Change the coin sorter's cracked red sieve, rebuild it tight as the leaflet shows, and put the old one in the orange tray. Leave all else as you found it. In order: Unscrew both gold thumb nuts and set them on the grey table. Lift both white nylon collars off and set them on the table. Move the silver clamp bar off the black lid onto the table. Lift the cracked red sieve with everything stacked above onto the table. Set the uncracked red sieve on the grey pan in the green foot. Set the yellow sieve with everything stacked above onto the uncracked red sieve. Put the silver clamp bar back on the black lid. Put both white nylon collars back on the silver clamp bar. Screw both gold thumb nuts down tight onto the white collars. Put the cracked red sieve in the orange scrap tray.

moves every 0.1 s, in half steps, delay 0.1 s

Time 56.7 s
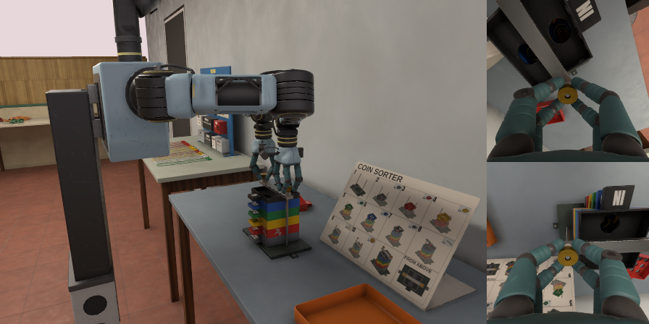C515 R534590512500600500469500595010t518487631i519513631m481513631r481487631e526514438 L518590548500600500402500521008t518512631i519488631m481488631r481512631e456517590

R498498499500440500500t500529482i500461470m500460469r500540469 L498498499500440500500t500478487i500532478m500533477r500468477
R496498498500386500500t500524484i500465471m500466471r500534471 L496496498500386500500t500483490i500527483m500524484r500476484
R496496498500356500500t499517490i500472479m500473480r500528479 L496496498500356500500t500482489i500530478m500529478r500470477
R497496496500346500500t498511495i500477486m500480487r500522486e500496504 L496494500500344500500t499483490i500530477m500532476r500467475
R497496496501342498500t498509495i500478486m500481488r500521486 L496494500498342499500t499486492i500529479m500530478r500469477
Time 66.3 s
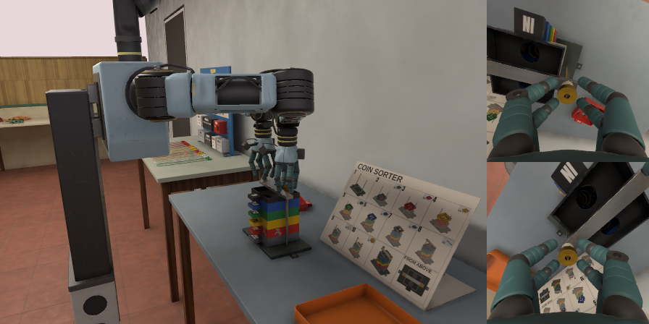C515 R534589512500600500536500593028t518478631i519521631m481522631r481478631e526514438 L518589548500600500438501578028t519522631i519478631m481478631r481522631e455519591

R498498499500550500500 L498498499500548500500
R496498498500598500500 L498498499502598501500
R496498498500638500500 L498498499502638501500
R499498497500652500500 L498498499502652501500
R499498497500656500500 L498500499500656500500
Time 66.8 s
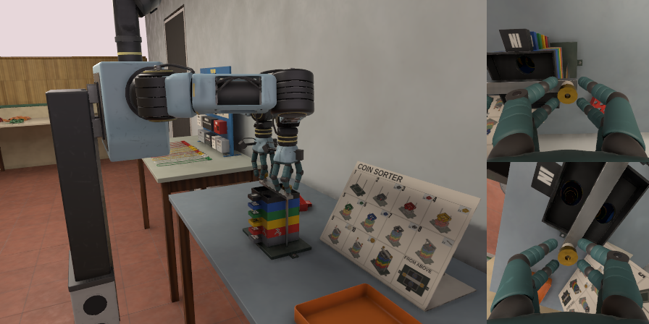C515 R534589512500600500570500571028t519478631i519522631m481522631r481478631e526514438 L518589548500600500473500596028t519522631i519478631m481478631r481522631e455519590

R499500497500656500500 L498500499500656500500
R496500498500656500500e500498500 L498500499500656500500
R496500498500656500500 L498498499500656500500
R496498498500658500500 L496498498500658500500
R496498498500658500500 L496498498500658500500
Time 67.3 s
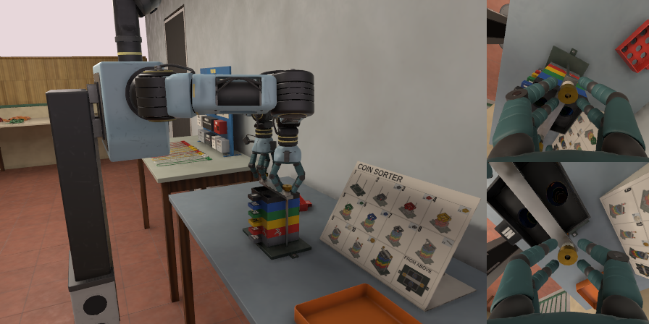C515 R534589512499600500596500471028t519478631i519522631m481523631r481478631e526514438 L518590548500600500573500568028t519522631i519478631m481478631r481522631e456519590

R498498499498658499500 L496498498500658500500
R498500499498658499500 L498498499498656499500e500492500
R498500499498656499500 L498498499498656499500
R496500498500656500500e501496507 L498500499498656499500
R496498498501656498500 L498500499501658498500
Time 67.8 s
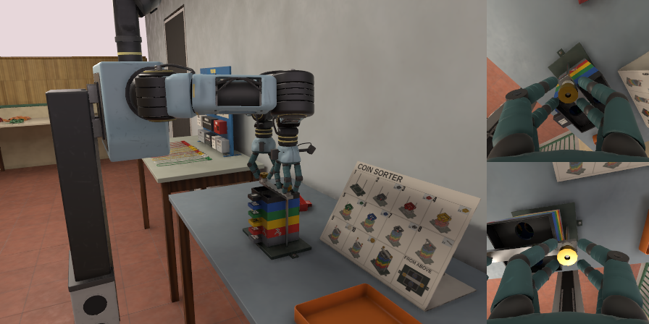C515 R534589512500600500517500402028t519478631i519522631m481523631r481478631e526514438 L518589548499600500594500466028t519522631i519478631m481478631r481522631e456518590

R496498498500658500500 L496500498501658498500
R497498501500658500500 L498498499501658498500
R498498499500658500500 L497498501500656500500
R498500499500656500500 L497498501500656500500
R498498499500656500500 L497498501500656500500e504492497
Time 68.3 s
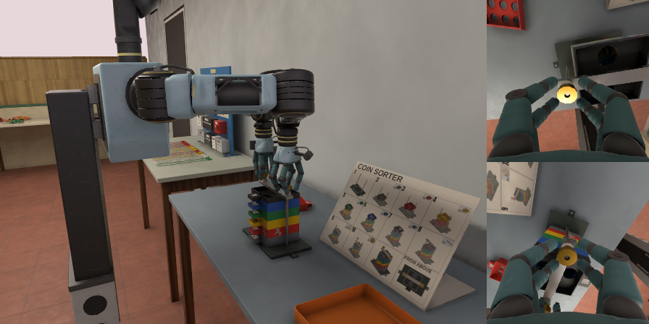C515 R534589512500600500420500439028t519478631i519522631m481523631r481478631e526514438 L518589548500600500512500401028t519522631i519478631m481478631r481522631e456518590

R498498499500658500500 L496500498500658500500
R498498499500658500500 L498500499500658500500
R498500499500658500500e500496504 L496498498500658500500
R498500499500656500500t500507500i500493500m500493500r500506500 L498498499500656500500t500494500i500506500m500505500r500494500
R497498501500656500500t500506499i500494498m500493498r500506499 L498498499500656500500t500488500i500512500m500512500r500488500
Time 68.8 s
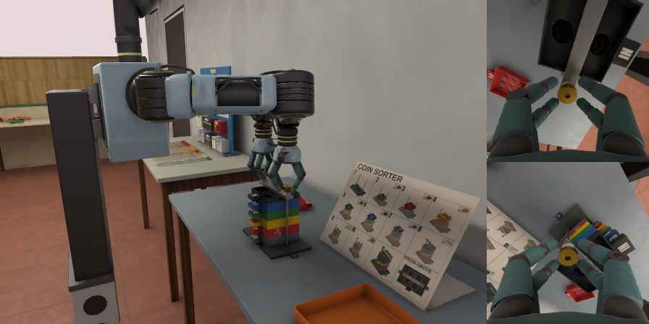C515 R534589512500600500410500543028t519478631i519522631m481523631r481478631e526514438 L518589548500600500417500444028t519522631i519478631m481478631r481522631e456517590

R497498501500648500500t500516494i500476490m500475490r500524490 L498500499500648500500t500493500i500507500m500507500r500493500
R498498499500608500500t500505500i500495500m500494500r500505500 L498500499500608500500t500491496i500515494m500516494r500484494
R498500499500552500500r500502501 L498498499500554500500t500497500i500504500m500504500r500496500
R497498496500474500500t500499503i500508504m500509504r500492504 L496498498500476500500t500490496i500516493m500515493r500484493
R497500496500412500500t500506497i500490496m500490496r500509496 L496498498500412500500t500480490i500529482m500529482r500471481
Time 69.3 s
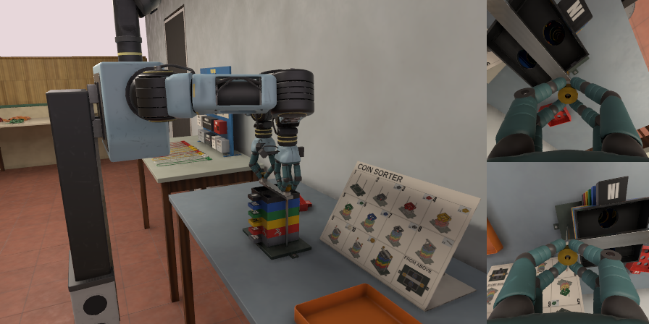C515 R534589512500600500476500597005t519489630i519510629m481510630r481490629e526514438 L518590548500600500404500528003t519510629i519491629m481491629r481509629e456517590

R496498498500368500500t500521488i500469481m500469481r500530482 L496498498500368500500t500477486i500533477m500533477r500467476
R496498498500350500500t500529480i500457466m500456465r500542466 L496496498500348500500t499481489m500530479
R496496498500344500500t499524484i500463469m500463469r500536470e499496506 L495494497500342500500i500527481m500526481r500474481e504496497
R497494496500344500500t499517489i500468474m500471476r500532475 L495496497500342500500t498484492i500526482m500526482r500475483
R497494496500344500500t498513493i500470478m500476482r500530479 L495496496500342500500t498487493i500523485m500523485r500479486
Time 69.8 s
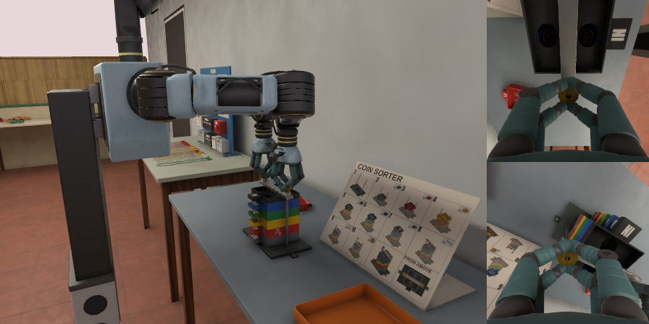C515 R534590512500600500414500550000t520499625i519505628m481500626r481495628e526514438 L518590549500600500413500451000t520504627i519497628m481496628r481502627e456517590

R497494496500344500500t498510495i500473481m500480486r500528482 L497496496500342500500t498489495i500519489m500519489r500483490
R499496497500342500500t498508496i500476484m500483489r500525484 L497496496500342500500t498493497i500514493m500514493r500488494
R499496497500342500500t498506497i500479487m500486491r500521487 L497496496500342500500t498496499i500509496m500509496r500493497
R499496497500342500500t499503499i500484491m500490495r500516491 L497498496500344500500t498499500i500505498m500505498r500496499
R499496497500342500500t499500500i500488494m500494497r500512494e500498504 L497498496500344500500t499500500i500503498m500503498r500499499
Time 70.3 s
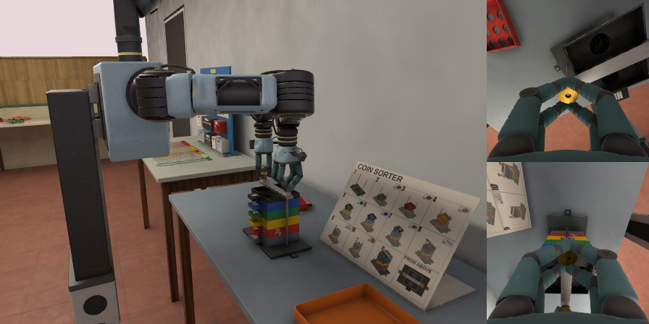C515 R534590512500600500416500446000t520499626i519505629m481500626r481494629e526514438 L518589548500600500504500400000t520504628i519496629m481496629r481502628e456517590

R499496497502342501500t499499501i500492496m500497498r500508496 L497498496500342500500t499501500i500501499m500501499r500501500
R498496499502342501500t498499502i500494498m500499500r500506498 L497498496502342501500t499502501i500501500m500501500r500501500
R498496499502344501500t498498502i500496499m500501501r500504499 L499498497500342500500i500499501m500499501r500502501
R498498499500344500500t498497502i500498499m500502501r500502499 L499498497500342500500t499502501r500503501e504502495
R496498498500342500500t499496502i500498499m500503501r500502500 L498500499500342500500t499502501i500498501m500498501
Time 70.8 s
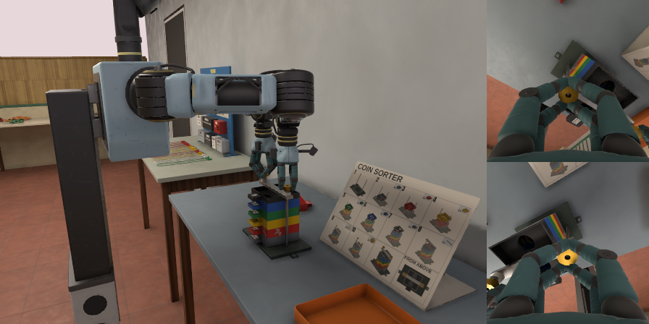C515 R534589512500600500509500400000t520498628i519506630m481502628r481494629e526514438 L518589548500600500591500458000t520506629i519494629m481495629r481504629e455518590

R496498498500342500500t499495502i500499500m500504502r500501500 L498500499500342500500
R496498498500342500500i500500501r500500501 L498500499500344500500t499502501m500498501
R496500498500342500500t499496502m500504502r500499500e500498500 L498500499500344500500m500498501r500503502
R499500497500342500500t499498501 L498500499500344500500i500498501m500498501e504500497
R499500497500342500500 L498500499500342500500r500503501
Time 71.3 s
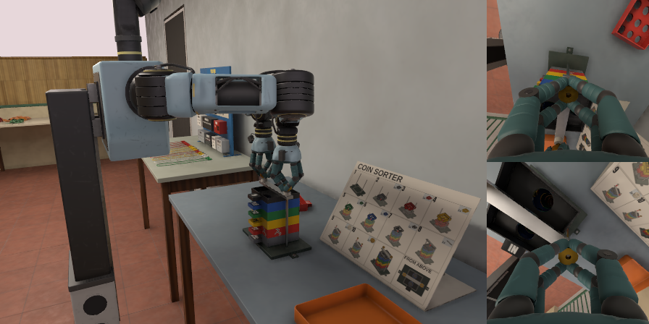C515 R534589512500600500593500463000t520494630i519508631m481503629r481493630e526514438 L518589548500600500579500561000t519508630i519494630m481494630r481506629e455519590

R498500499500344500500 L497500501500342500500
R498500499500344500500r500500501 L497500501500342500500m500499500
R498500499499344502500 L497500501500342500500
R498500499499350502500t499499501r500500501e500496504 L496500500500350500500i500498500m500499500
R498500499500390500500t499495501i500503500m500507502r500496501 L496500500500390500500t500504500i500495500m500496500r500505501
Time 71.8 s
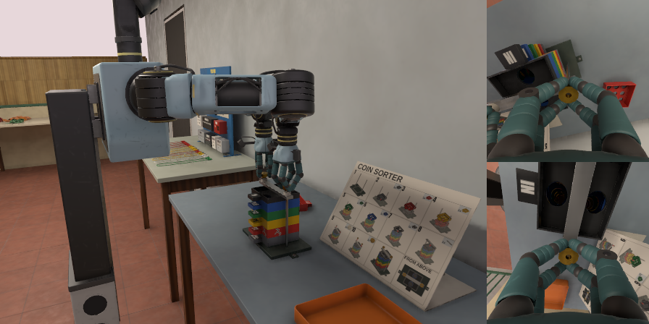C515 R534589512500600500576500566000t519493630i519508631m481503629r481492630e526514438 L518589548500600500481500598000t519509631i519493630m481492631r481507630e455519590

R498500499500436500500t499489501i500509500m500514502r500490500 L496500498498438499500t500509501i500490501m500491501r500510502
Rt500486501i500513500m500518502r500487500 L496500498t500512500i500487501m500487500r500514501
Rt500488500i500512500m500517502r500489500 Lt500510500i500488500m500489500r500512500
Ri500508500m500511501 L498498499500498500500i500492500m500493500r500509500
Rt500498500m500504500 Li500496500r500504500
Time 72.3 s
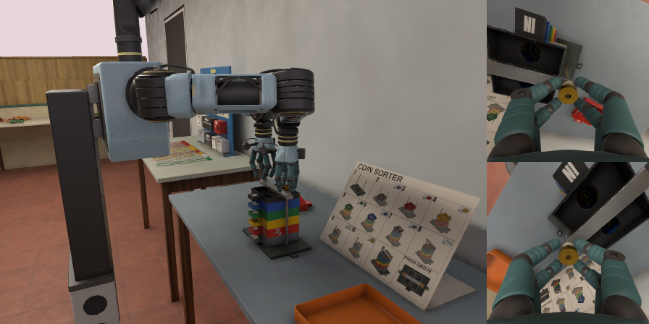C515 R534589512500600500535500594022t519480631i519519631m481518631r481481631e526513438 L518589548500600500437500578022t519520631i519481631m481481631r481519631e455520591

Ri500501500 Li500499500r500501500
hold
R496498498500526500500t500495500i500505500m500505500r500494500 L498498499500526500500t500505500i500495500m500495500r500505500
R496498500499572497500m500505500 L496498500500572500500
R496498500499616497500m500504500 L496498500500616500500r500504500
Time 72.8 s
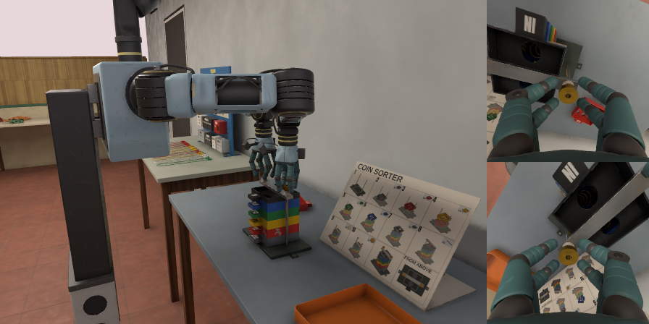C515 R534589512500600500538500593029t519477631i519523631m481523631r481478631e526513438 L518589548500600500439500579030t519523631i519477631m481478631r481523631e455520590

R496498500501644498500r500498500 L496498500500642500500
R496498498500652500500 L497498501500652500500m500499500
R496498498500656500500 L498498499500656500500
R498498499500656500500e500498504 L498498499500656500500e504492497
R497498501501656498500 L498498499500656500500
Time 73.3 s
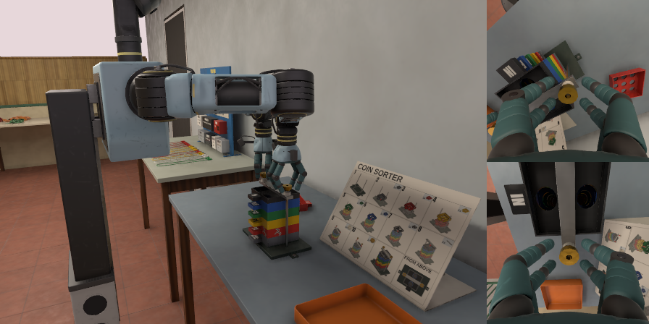C515 R534589512500600500596500526038t519473631i519527631m481527631r481473631e526514438 L518589548500600500525500597038t519527631i519473631m481473631r481527631e455519591

R497498501501656498500 L497498501500656500500
R496498500501656498500 L497498501500656500500
R496498500500656500500 L496498498500654500500
R494498499500654500500 L497500496501654498500
R493498501500654500500e500498504 L494500495501654498500
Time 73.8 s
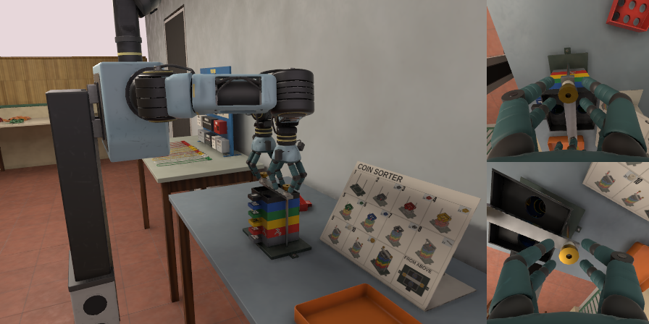C515 R533589512500600500568500427038t519473631i519527631m481527631r481473631e526514438 L518589548499600500597501522038t519527631i519473631m481473631r481527631e455518590

R490500502501654498500 L492498494500656500500
R491498505501656498500 L489498495500656500500
R491498509501656498500 L486498498500656500500
R495498511500656500500 L486498502500656500500e496494505
R498498514500656500500 L486498507500656500500e495488506
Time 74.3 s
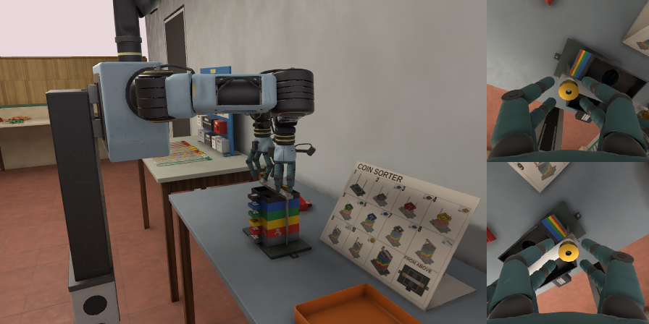C515 R532589513500600500467500406038t519473631i519527631m481527631r481473631e526514439 L517589548500600500565500424038t519527631i519473631m481473631r481527631e455518591

R502498514500656500500 L489498510500654500500e495492506
R507500512500656500500e499502517 L489500515500654500500e491496509
R513498511500656500500 L493498519500654500500
R516498508501656498500 L499498521499656502500
R519498502501654498500 L504498520499656502500
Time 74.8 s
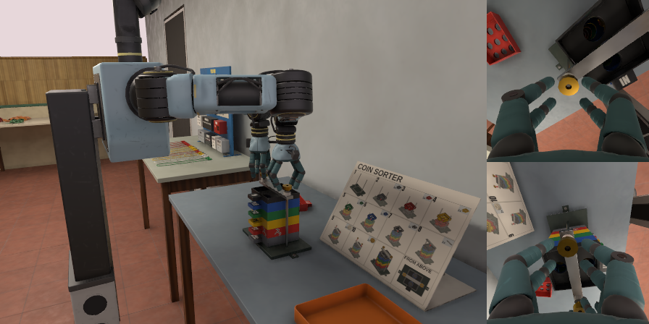C515 R534589515500600500401500486038t519473631i519527631m481527631r481473631e526514442 L515589550500600500464501407038t519527631i519473631m481473631r481527631e453516593

R520498494501654498500 L512498517500656500500
R518498486502654501500 L517498510500656500500
R516498481502656501500 L521498503500656500500
R509498480500630500500t500512500i500488500m500488500r500512500e502496492 L518498500500628500500t500488500i500512500m500512500r500488500
R504498487500582500500 L512498497500582500500
